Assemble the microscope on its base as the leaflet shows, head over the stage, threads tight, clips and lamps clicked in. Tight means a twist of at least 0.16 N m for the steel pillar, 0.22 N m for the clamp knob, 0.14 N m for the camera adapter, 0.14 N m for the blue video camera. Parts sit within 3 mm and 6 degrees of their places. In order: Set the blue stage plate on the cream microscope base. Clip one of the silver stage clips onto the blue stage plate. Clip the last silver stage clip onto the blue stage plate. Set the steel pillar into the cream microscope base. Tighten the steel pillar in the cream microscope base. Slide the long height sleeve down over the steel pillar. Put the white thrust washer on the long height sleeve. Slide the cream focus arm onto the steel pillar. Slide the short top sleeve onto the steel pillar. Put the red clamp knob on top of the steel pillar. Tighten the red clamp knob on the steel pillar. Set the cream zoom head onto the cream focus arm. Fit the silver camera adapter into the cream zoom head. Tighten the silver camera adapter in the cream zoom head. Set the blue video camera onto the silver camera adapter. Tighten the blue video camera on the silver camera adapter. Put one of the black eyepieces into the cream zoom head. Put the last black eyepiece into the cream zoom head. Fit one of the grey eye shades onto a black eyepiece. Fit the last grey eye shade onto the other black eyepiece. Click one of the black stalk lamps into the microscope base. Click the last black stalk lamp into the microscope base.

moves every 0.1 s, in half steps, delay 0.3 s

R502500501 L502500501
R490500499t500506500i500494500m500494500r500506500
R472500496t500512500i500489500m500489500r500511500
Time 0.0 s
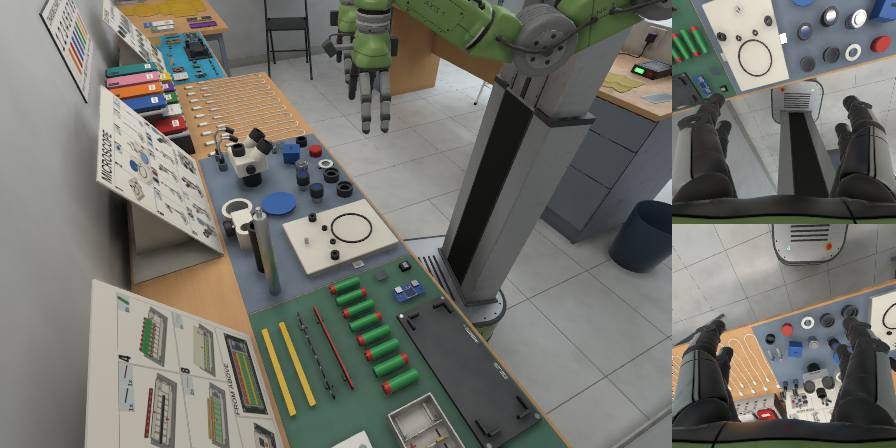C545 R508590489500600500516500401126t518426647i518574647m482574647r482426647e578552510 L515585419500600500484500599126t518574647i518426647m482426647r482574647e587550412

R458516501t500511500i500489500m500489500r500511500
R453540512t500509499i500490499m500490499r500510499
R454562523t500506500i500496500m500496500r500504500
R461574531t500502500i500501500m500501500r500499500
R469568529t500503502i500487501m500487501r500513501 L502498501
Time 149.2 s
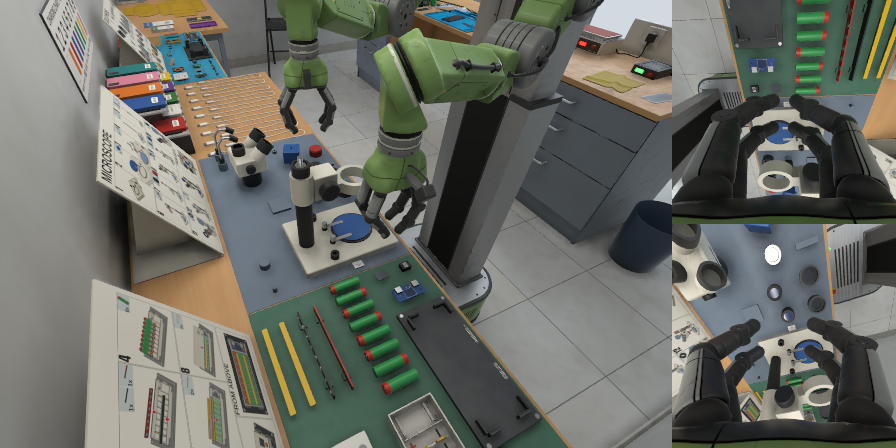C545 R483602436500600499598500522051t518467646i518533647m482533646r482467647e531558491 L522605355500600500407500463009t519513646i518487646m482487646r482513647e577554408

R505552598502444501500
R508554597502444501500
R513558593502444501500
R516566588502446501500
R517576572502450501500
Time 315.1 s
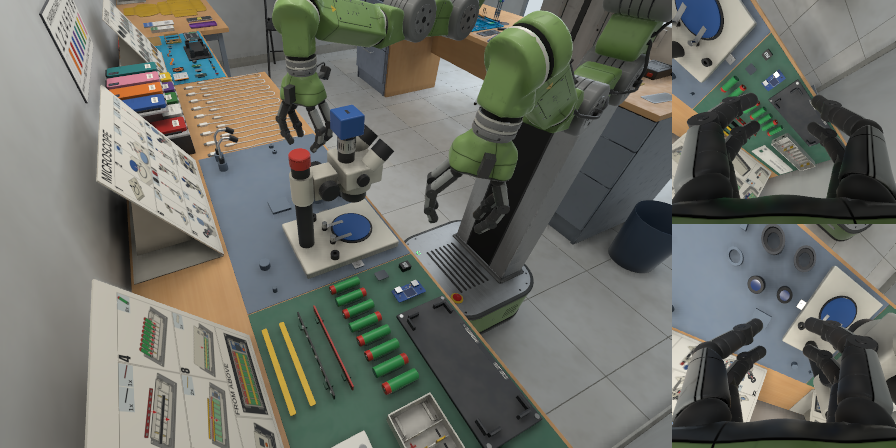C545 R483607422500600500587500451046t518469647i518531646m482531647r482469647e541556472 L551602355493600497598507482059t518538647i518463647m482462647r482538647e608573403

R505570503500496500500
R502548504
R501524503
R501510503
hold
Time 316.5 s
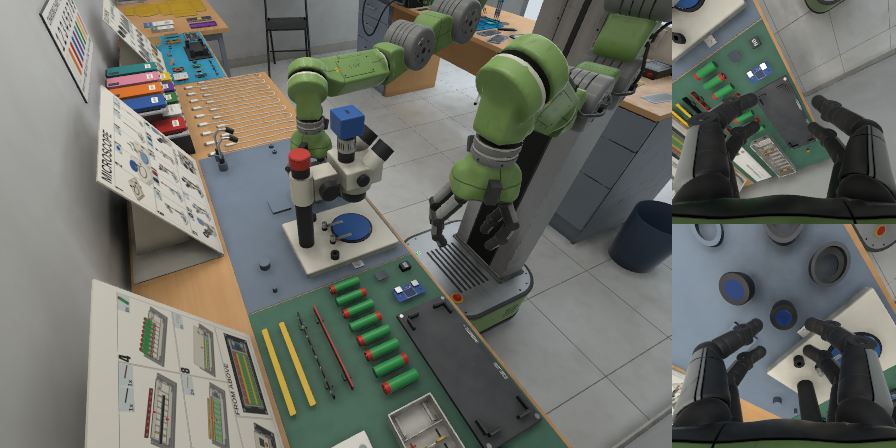C545 R485636422500600500594500467046t518469647i518531646m482531647r482469647e543571474 L553604348501600500600499493059t518538647i518463647m482462647r482538647e605569399

R501528503
R501516503
R501504503
hold
Rt500504500i500498501m500496500r500503500
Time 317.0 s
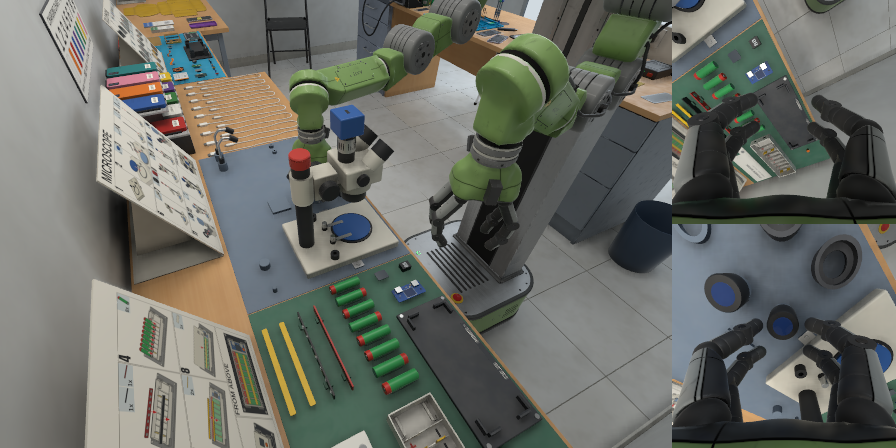C545 R485642422500600499594500466046t518469647i518531646m482531647r482469647e543573474 L553604348501600500600499493059t518538647i518463647m482462647r482538647e605569399

Rt500506500i500496501m500494500r500505500
Rt500506500m500494500r500505500
Rt500506500i500495500m500494500r500505500
Rt500506500i500494500m500494500r500505500
Rt500503500i500494500m500494500r500505500
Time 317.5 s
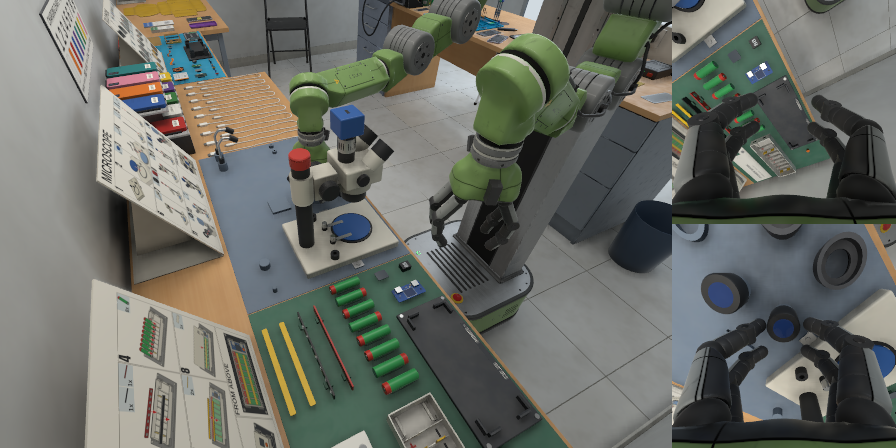C545 R485643422500600499594500466039t518474647i518529647m482527647r482473647e543574474 L553604348501600500600499493059t518538647i518463647m482462647r482538647e605569399

Rt500501499i500499499m500494499r500505500
Rm500494500r500505500
Ri500500499m500494500r500505500
Rm500495500r500505500
Rm500494500r500505500
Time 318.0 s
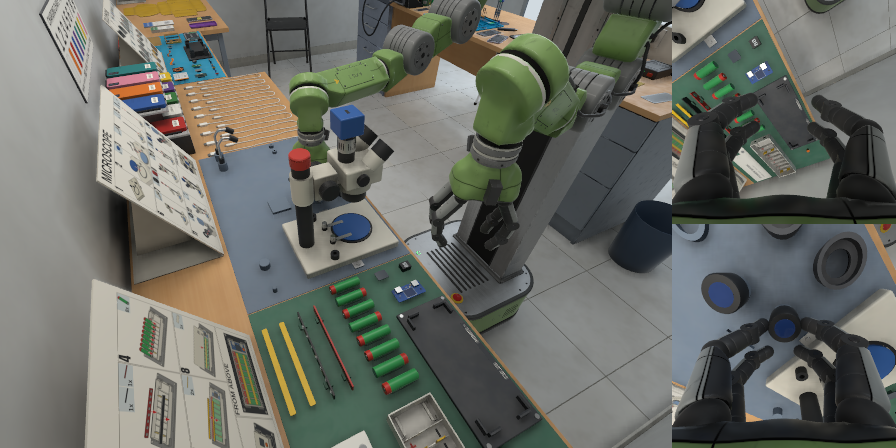C545 R485643422500600499594500466033t518477647i518526647m482518647r482480647e543574474 L553604348501600500600499493059t518538647i518463647m482462647r482538647e605569399

Rm500494500r500505500
Rm500494500r500505500
Rm500494500r500505500
Rm500495500r500506500
Rr500506500
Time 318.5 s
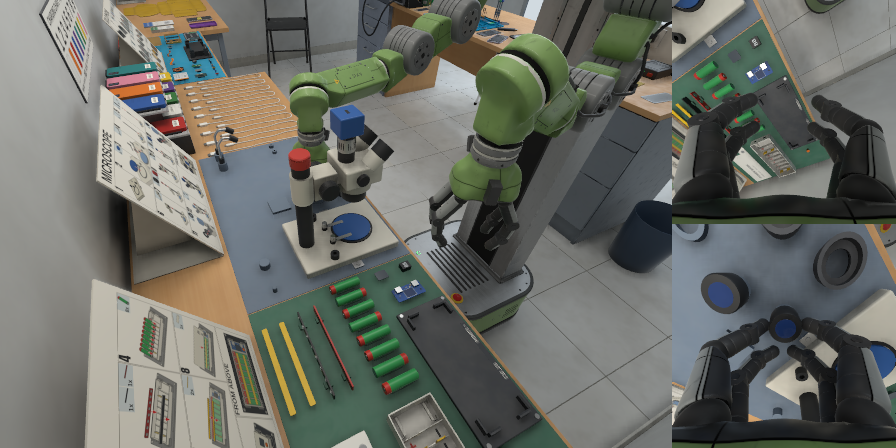C545 R485643422500600499594500466034t518477647i518527647m482510647r482487647e543574474 L553604348501600500600499493059t518538647i518463647m482462647r482538647e605569399

Rm500498499r500502499
Rt500512496i500483495m500484491r500515492
Rt500522491i500469488m500470481r500528482
Rt500528486i500460480m500463472r500536474
Rt500527487m500464474r500535475
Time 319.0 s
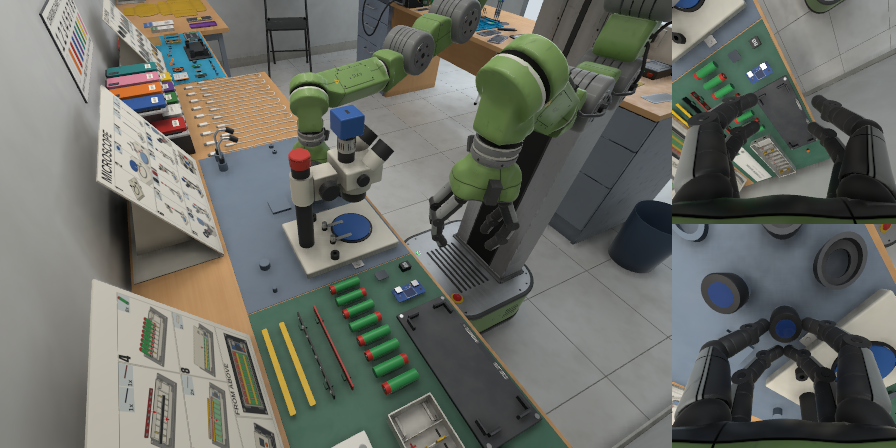C545 R485643422500600499594500466033t518477647i518527647m482505647r482492647e543574474 L553604348501600500600499493059t518538647i518463647m482462647r482538647e605569399

Rt500527487
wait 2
R502480504
R502460504
R504436505499502502500
R507418507498504503500
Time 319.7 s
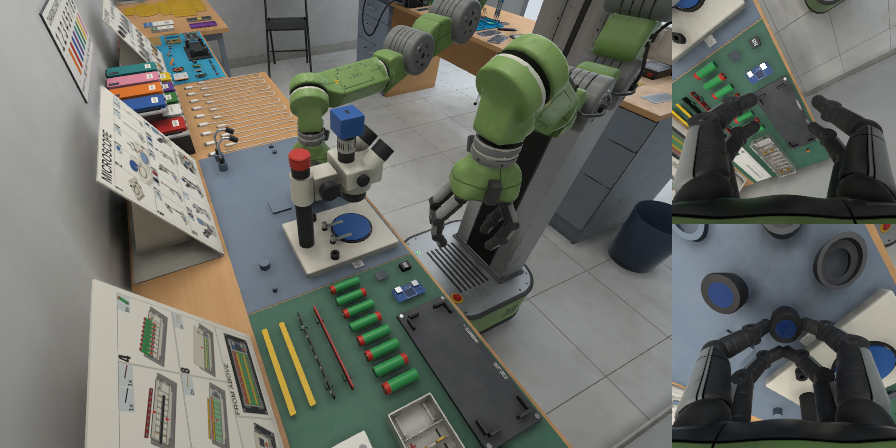C545 R485643422500600499594500466029t518480646i518525646m482503646r482494645e543574474 L553604348501600500600499493059t518538647i518463647m482462647r482538647e605569399

R512402507499506506500
R517394511499506506500
R523392512497508505500
R529392514496510507500
R536396513495512508500
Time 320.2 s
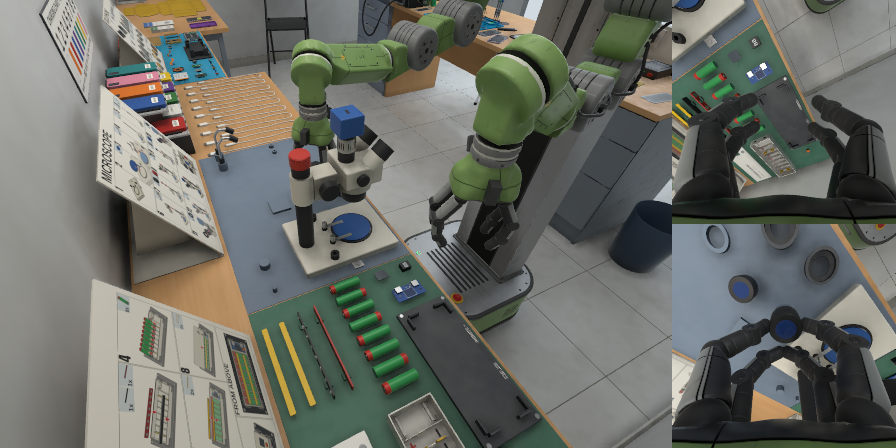C545 R486626423497600498593502463029t518480646i518525646m482503646r482494645e546571476 L553604348501600500600499493059t518538647i518463647m482462647r482538647e605569399

R544398513494514510500
R555400510493518512500
R562406506490520515500
R570416497488522516500
R576426488485524517500e555486510
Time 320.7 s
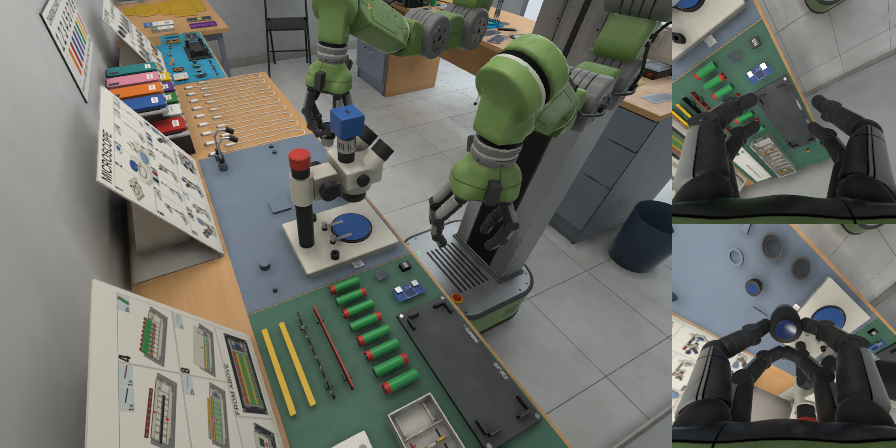C545 R494598426488599493589508454029t518480646i518525646m482503646r482494645e553565480 L553604348501600500600499493059t518538647i518463647m482462647r482538647e605569398

R578442478484526518500e555496506 L501498503
R576456469481526519500
R570472459479524518500
R565482453479524518500
R559494447478524517500e541530483
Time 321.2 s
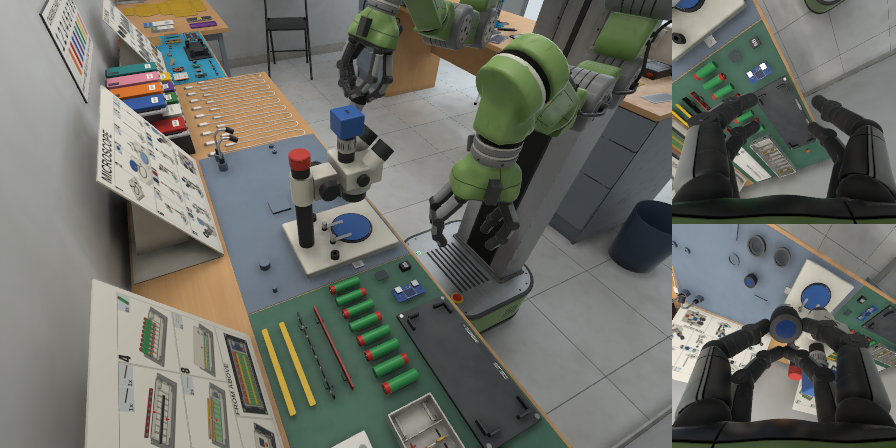C545 R511577423470594484575514436029t518480646i518525646m482503646r482494645e568563484 L553604348501600500600499493059t518538647i518463647m482462647r482538647e605569398

R552500443475524517500
R545508443475522517500
R534510448473520516500
R521512459474518515500
R511512471478514512500
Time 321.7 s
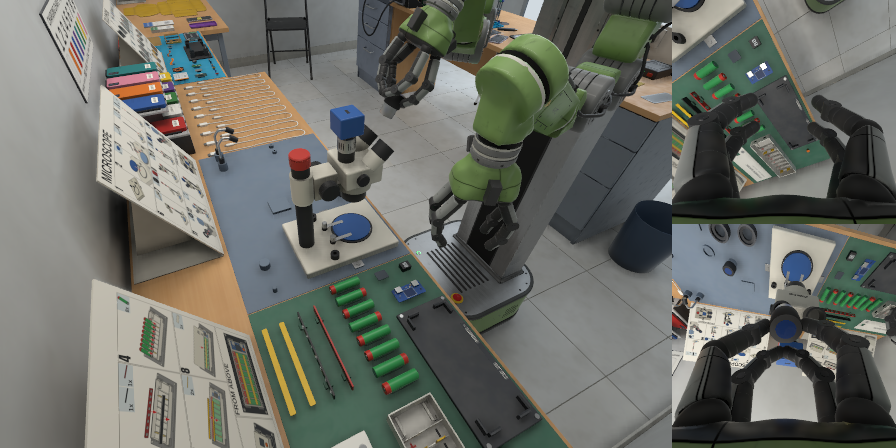C545 R527573410450583476556510418029t518480646i518525646m482503646r482494645e579571480 L553604348501600500600499493059t518538647i518463647m482462647r482538647e604569398

R498512485486508508500
R490514494
R491510499
hold
hold
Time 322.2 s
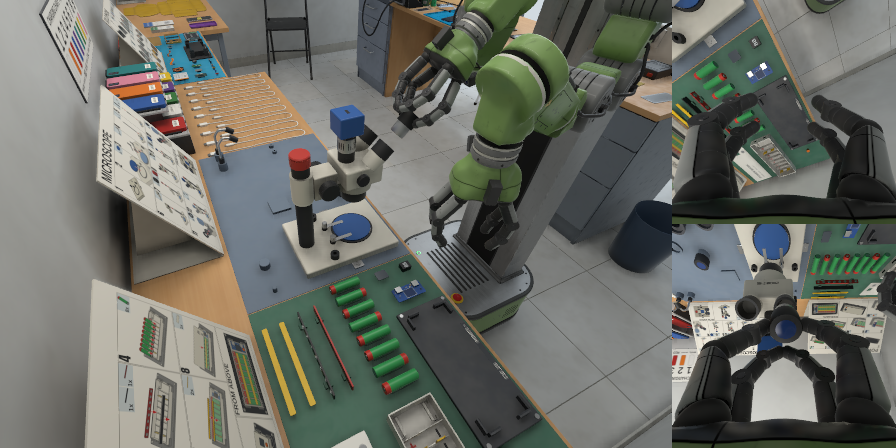C545 R531576399437571469543500410029t518480646i518525646m482503646r482494645e585580477 L553604348501600500600499493059t518538647i518463647m482462647r482538647e604569398

hold
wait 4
R501498503
hold
R501498503
hold
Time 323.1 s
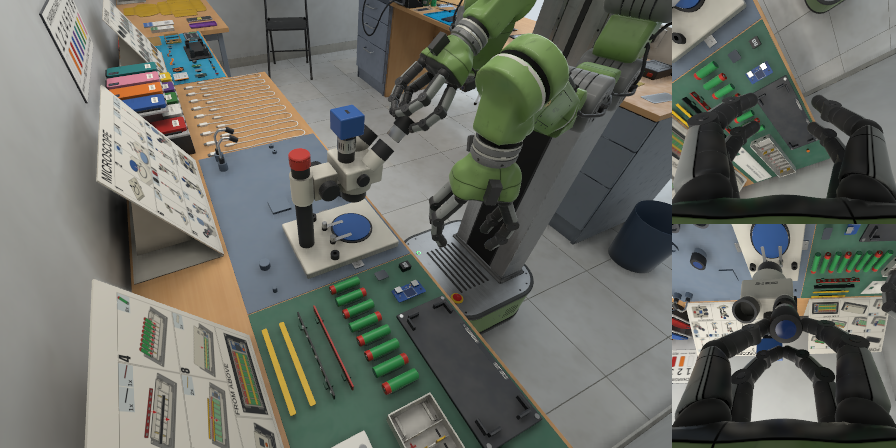C545 R530578398436571469543499410029t518480646i518525646m482503646r482494645e584581477 L553604348501600500600499493059t518538647i518463647m482462647r482538647e604569398

hold
R498504503498500503500
R496508502496498507500
R496510500496498507500
R494508499
R493506500
R493506500
R494506499
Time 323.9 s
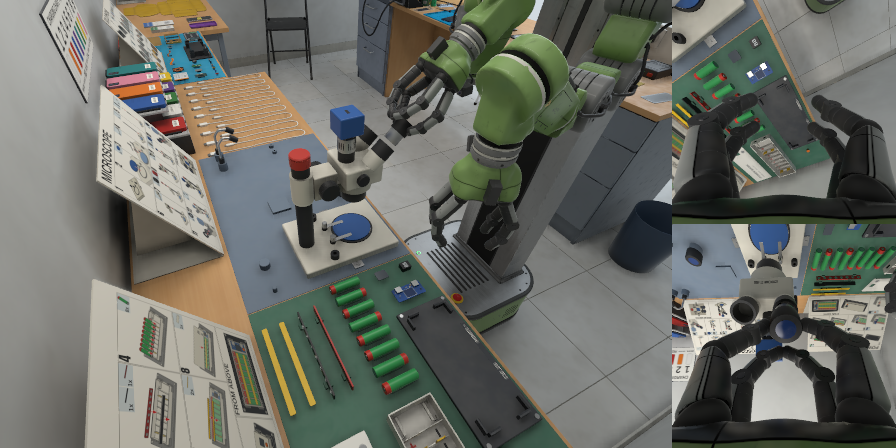C545 R529579398434568467544499410029t518480646i518525646m482503646r482494645e584584478 L553604348501600500600499493059t518538647i518463647m482462647r482538647e604569398

R494506499t500526489i500460480
hold
R494506501
hold
hold
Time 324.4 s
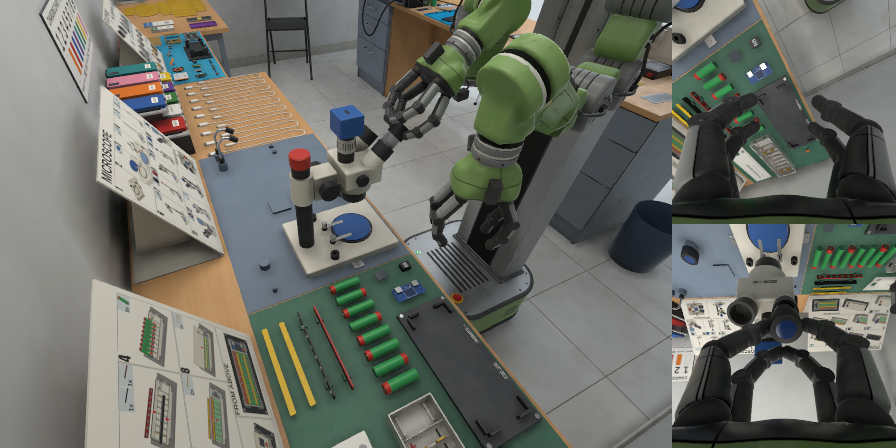C545 R528581397434568467544499410029t518480645i518525646m482503646r482494645e584584478 L553604348501600500600499493059t518538647i518463647m482462647r482538647e604569398

R500500504
R506494506
R507492507
R509488508
R510488506
hold
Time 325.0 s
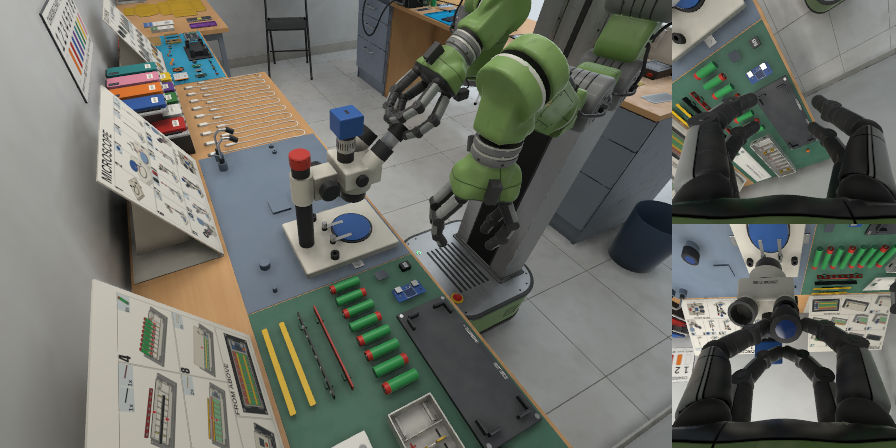C545 R528581397434568467544499410029t518480646i518525646m482503646r482494645e584584478 L553604348501600500600499493059t518538647i518463647m482462647r482538647e604569398

L502498504
hold
hold
hold
hold
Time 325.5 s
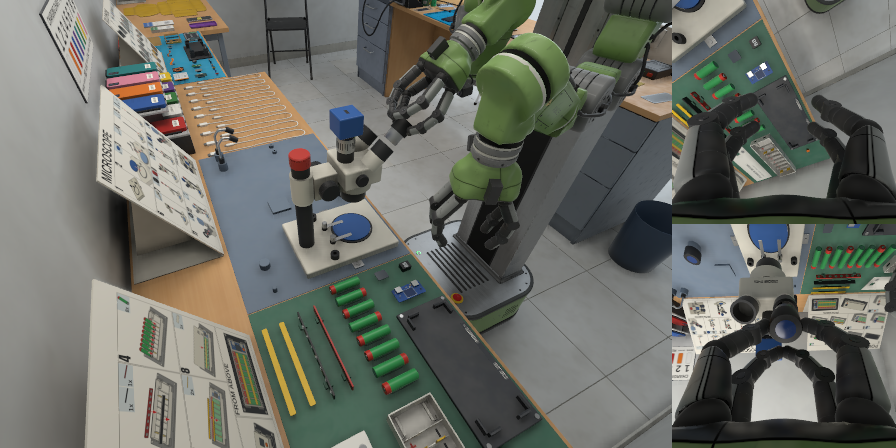C545 R529579398434568467544499410029t518480646i518525646m482503646r482494645e585584478 L553604348501600500600499493059t518538647i518463647m482462647r482538647e605569398

hold
R499502502
R495508497500502500500
R493508496
R494506499
R494506501
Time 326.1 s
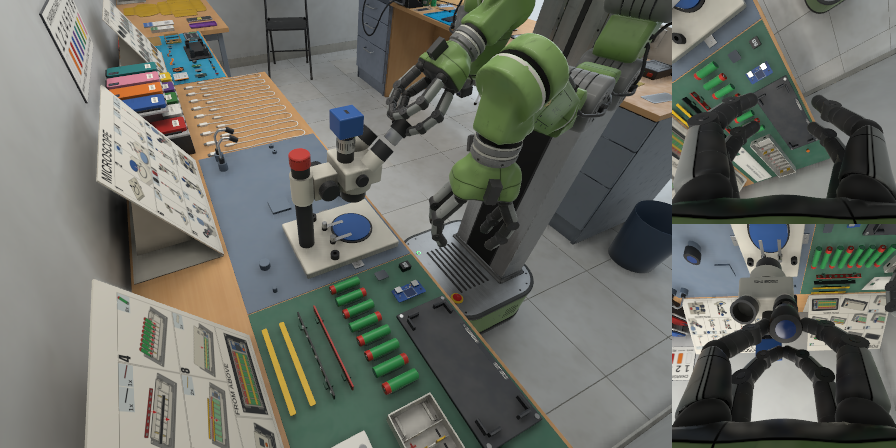C545 R529579398434568467544499410029t518480646i518525646m482503646r482494645e584584478 L553604348501600500600499493059t518538647i518463647m482462647r482538647e605569399

R497504501
R499502502
hold
hold
hold
